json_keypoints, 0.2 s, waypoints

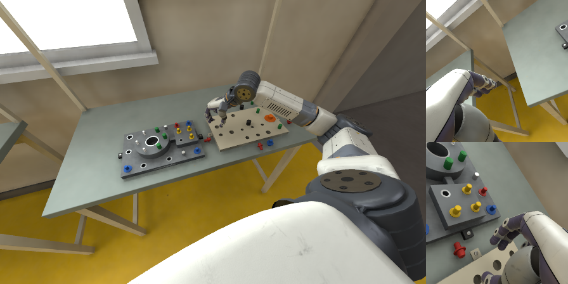R 527 -270 113, 0 0 -100, 91 42 0, 40, tips 15 19 124, 24 74 125, 7 74 125, -10 40 66, -22 39 60. L 373 399 325, 0 0 -100, -100 0 0, 96, tips 15 12 123, 21 -106 124, 4 -106 125, -13 -107 122, -28 -104 102. Base. Head -28 50. Camera 118 -36 542, 56 -30 -77, -47 -88 0
{"right": {"points": [526.3, -270.6, 232.5, 499.6, -282.8, 112.4, 553.9, -257.7, 112.7], "thumb": [14.5, 19.2, 123.8], "index": [24.0, 73.9, 124.9], "middle": [6.6, 74.0, 125.4], "ring": [-9.8, 40.3, 66.0], "little": [-21.6, 38.8, 59.5]}, "left": {"points": [372.8, 399.3, 444.6, 314.9, 399.2, 324.6, 430.9, 399.0, 324.7], "thumb": [15.0, 12.0, 123.1], "index": [21.1, -105.6, 124.2], "middle": [4.0, -106.2, 125.3], "ring": [-12.6, -106.9, 121.5], "little": [-28.2, -104.4, 102.2]}, "base": [0.0, 0.0, 0.000], "head": [-0.493, 0.875]}

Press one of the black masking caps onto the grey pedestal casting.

{"right": {"points": [524.3, -372.2, 227.0, 497.2, -384.6, 106.9, 552.2, -359.5, 107.1], "thumb": [14.6, 19.2, 123.8], "index": [24.2, 74.0, 124.8], "middle": [6.6, 73.9, 125.4], "ring": [-9.9, 40.5, 65.5], "little": [-21.0, 38.8, 59.2]}, "left": {"points": [372.9, 399.0, 444.6, 314.8, 399.1, 324.6, 430.8, 398.9, 324.6]}, "base": [0.0, -0.1, 0.000], "head": [-0.479, 0.872]}
